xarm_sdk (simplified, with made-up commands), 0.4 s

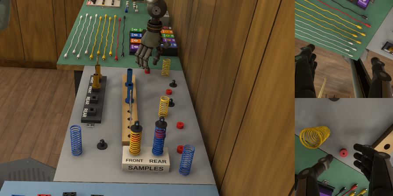R 628 -12 866, -5 -2 -100, -92 -39 5, 48, tips 0 -35 145, 23 31 147, 0 31 147, -23 31 147. L 446 276 1079, 0 0 -100, 0 -100 0, 126, tips 0 76 145, 23 -74 147, 0 -74 147, -23 -74 147. Base. Camera 153 -1054 1451, 35 76 -55, 93 -37 8
right.set_servo_cartesian([628.2, -12.3, 866.1, 177.0, 0.3, -66.9])
right.set_gripper_position(324)
right.move_thumb(0.0, -34.8, 144.6)
right.move_index(23.0, 31.0, 146.6)
right.move_middle(0.0, 31.0, 146.6)
right.move_ring(-23.0, 30.9, 146.7)
left.set_servo_cartesian([445.7, 276.3, 1079.3, 179.9, 0.1, 0.1])
left.set_gripper_position(850)
left.move_thumb(0.0, 75.7, 144.9)
left.move_index(23.0, -74.0, 146.5)
left.move_middle(0.0, -74.0, 146.5)
left.move_ring(-23.0, -74.0, 146.5)
base.move(0.0, 0.0, 0.0)

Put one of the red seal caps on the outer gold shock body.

right.set_servo_cartesian([628.3, -12.4, 863.0, 176.9, 0.2, -66.4])
right.move_thumb(0.0, -33.8, 144.4)
right.move_index(23.0, 32.4, 146.6)
right.move_middle(0.0, 32.4, 146.6)
right.move_ring(-23.0, 32.7, 146.7)
left.set_servo_cartesian([445.5, 276.4, 1078.9, 179.9, 0.1, 0.1])
base.move(0.0, 0.1, 0.0)
